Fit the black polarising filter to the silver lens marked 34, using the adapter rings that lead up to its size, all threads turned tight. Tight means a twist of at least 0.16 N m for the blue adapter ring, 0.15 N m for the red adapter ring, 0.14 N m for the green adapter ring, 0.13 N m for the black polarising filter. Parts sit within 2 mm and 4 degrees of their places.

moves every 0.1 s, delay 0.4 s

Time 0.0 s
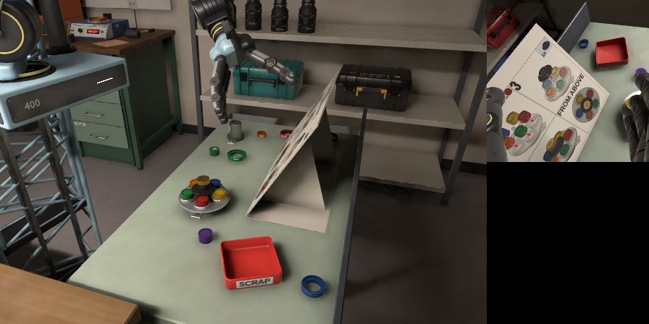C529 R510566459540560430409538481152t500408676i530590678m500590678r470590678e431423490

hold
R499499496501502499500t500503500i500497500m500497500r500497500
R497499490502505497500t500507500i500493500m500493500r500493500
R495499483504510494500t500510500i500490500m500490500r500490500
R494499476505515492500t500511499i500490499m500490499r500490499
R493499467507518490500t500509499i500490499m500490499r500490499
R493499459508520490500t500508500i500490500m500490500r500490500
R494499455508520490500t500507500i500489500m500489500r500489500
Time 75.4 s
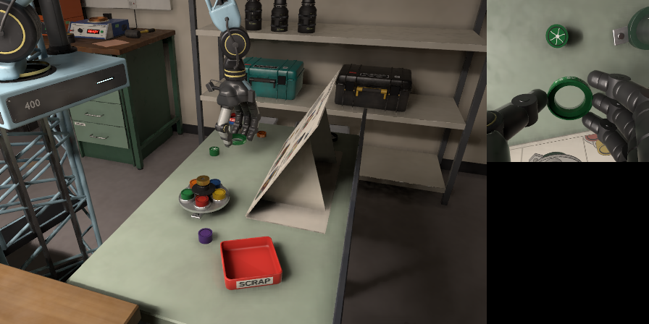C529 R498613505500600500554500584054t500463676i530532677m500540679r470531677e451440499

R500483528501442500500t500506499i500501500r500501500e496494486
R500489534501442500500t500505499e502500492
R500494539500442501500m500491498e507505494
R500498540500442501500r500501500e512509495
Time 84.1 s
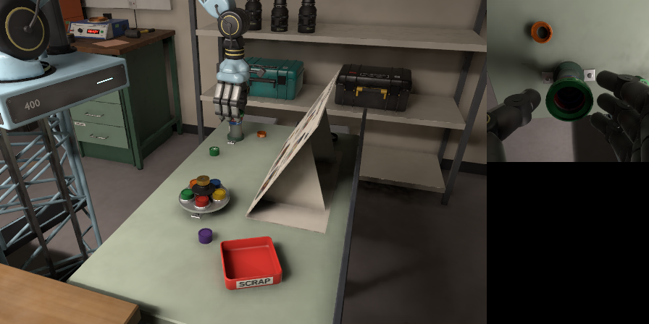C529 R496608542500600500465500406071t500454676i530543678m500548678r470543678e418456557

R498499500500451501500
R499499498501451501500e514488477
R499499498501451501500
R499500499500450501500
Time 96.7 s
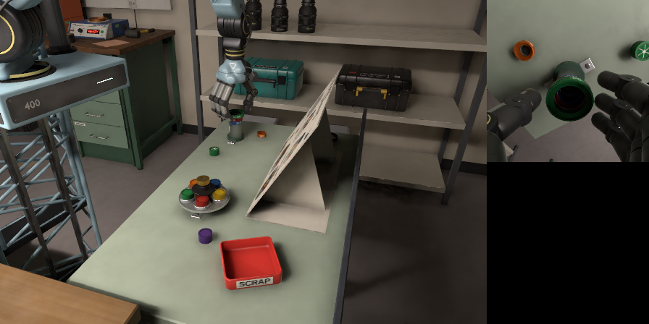C529 R497608541500600500420500440067t500454676i530544678m500545678r470544678e461446483

R500500499500504500500t500511500i500489500m500489500r500489500
R500500500500506500500t500501500i500499500m500499500r500499500
R500499500500510500500t500506498i500499499m500496499r500499499
R500500500500518500500t500514496i500496498m500491498r500496498
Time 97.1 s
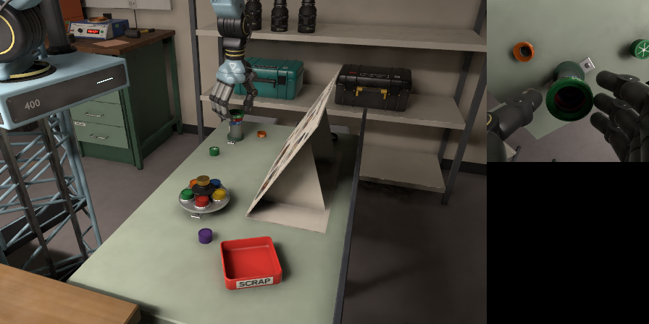C529 R497608541500600500418500443062t500457676i530541678m500542678r470541678e461446483

R500500500500527500500t500520494i500492498m500488497r500492498
R500500499500539500500
R499499499500549500500t500521495i500492499m500483497r500492499e486491525
R498499499499553500500t500520495i500494499m500480497r500493499
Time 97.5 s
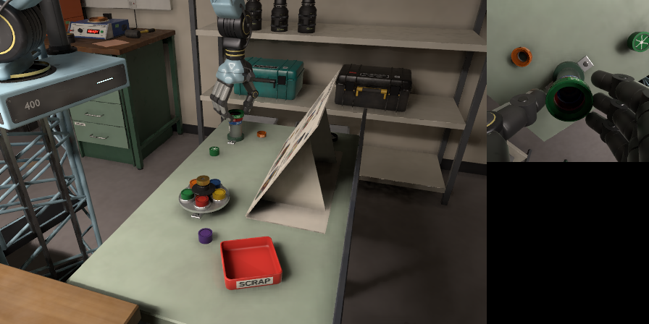C529 R497608541500600500411500454056t500461676i530536678m500540678r470536678e461446484

R498499499499554499500i500494499m500479496
R498499499499554499500t500521494i500496499
R498499499499554500500
R498499500500553500500
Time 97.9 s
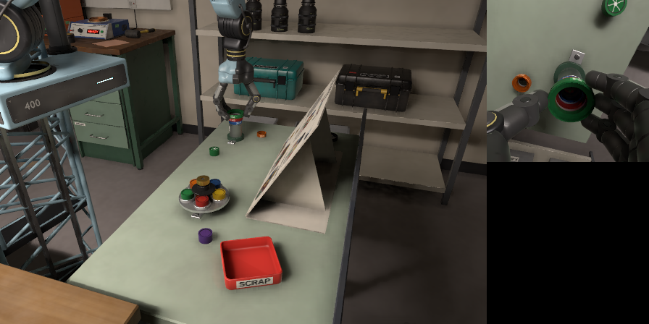C529 R497609541499600500401499515053t500465675i530528676m500541678r470529676e457444492

R498499500500553499500
R498499501499553499500e484498528
R499499501499553500500
R499499501499553500500
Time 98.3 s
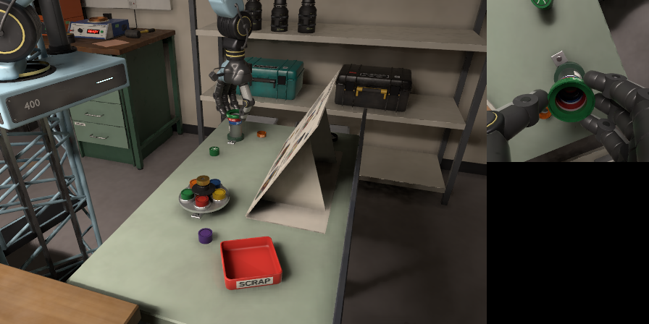C529 R497609540500600500444500583053t500465675i530527676m500541678r470528676e451441502

R499499501500553500500e484501527
R499499502500554500500
R500499502499554500500
R500499501499553499500
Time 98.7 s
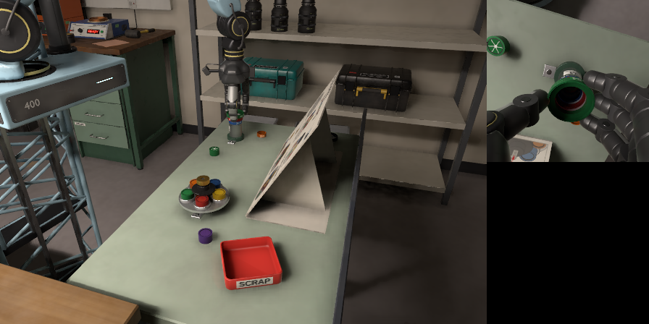C529 R496609540500600500521500598053t500465675i530527676m500541678r470528676e445440512

R500499501499553499500
R501499501499553500500
R501499501500553500500
R501499501500552499500
